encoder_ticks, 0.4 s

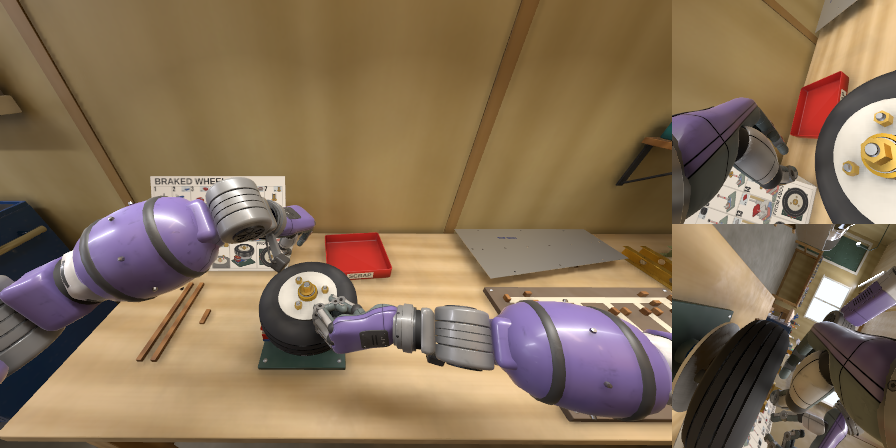R joints 83 56 -90 128 29 -4 -50, 425 19 995, 80 54 -24, -56 82 -4, 9, tips 15 30 124, 15 63 125, 6 43 74, -10 40 66. L joints 89 41 -64 116 40 -75 21, 555 94 1029, 32 23 -92, -75 65 -11, 9, tips 15 -30 125, 15 -64 125, 6 -44 74, -10 -40 66. Torso joints 453. Base. Head 0 34. Camera 165 0 1357, 83 0 -56, 0 -100 0
2993,2686,1026,3506,2376,1998,1475,9,15,30,124,15,63,125,6,43,74,-10,40,66,3066,2515,1320,3362,2505,1190,2285,9,15,-30,125,15,-64,125,6,-44,74,-10,-40,66,453,0,0,2048,2049,2439

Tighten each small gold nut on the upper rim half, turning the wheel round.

2717,2614,1261,3579,2218,1814,1529,8,15,30,124,15,63,125,6,43,74,-10,40,65,3065,2514,1318,3360,2504,1191,2285,9,14,-29,124,15,-64,125,6,-44,74,-10,-40,66,454,0,0,2048,2049,2439
